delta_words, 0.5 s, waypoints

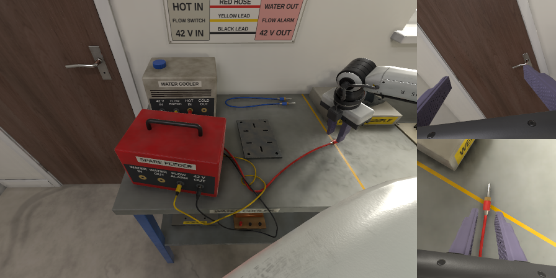R 442 458 464, 34 93 15, 40 1 -92, 30. L -426 -30 88, -36 15 92, 90 31 30, 128. Base. Head -29 46. Camera 1365, 0 72 69, 100 0 0

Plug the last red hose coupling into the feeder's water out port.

R right 21 down 38 away 9 tipaway 0 L right 0
